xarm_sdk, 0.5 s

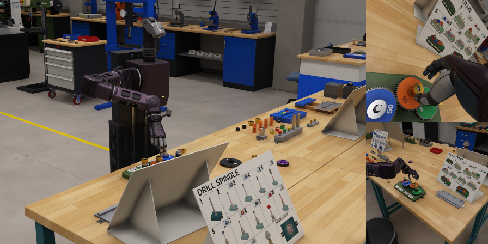R 487 -216 977, 0 1 -100, 96 -29 0, 41, tips 12 13 104, 20 66 105, 5 67 105, -8 34 56, -18 33 50. Base. Camera 2077 -1236 1671, -78 56 -29, 58 82 2
arm.set_servo_cartesian([486.9, -215.5, 977.3, -179.8, -0.3, 73.0])
arm.set_gripper_position(430)
arm.move_thumb(12.4, 12.9, 104.4)
arm.move_index(19.9, 65.9, 105.4)
arm.move_middle(5.2, 66.7, 104.9)
arm.move_ring(-8.3, 33.9, 55.5)
arm.move_little(-18.2, 33.0, 49.6)
base.move(0.0, 0.0, 0.0)

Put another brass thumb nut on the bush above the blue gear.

arm.set_servo_cartesian([524.3, -138.8, 984.3, -180.1, -0.1, 77.6])
arm.set_gripper_position(447)
arm.move_thumb(12.1, 12.3, 104.4)
arm.move_index(19.9, 66.4, 105.4)
arm.move_middle(5.2, 67.1, 104.8)
arm.move_ring(-8.4, 33.7, 55.0)
arm.move_little(-17.8, 33.0, 49.0)
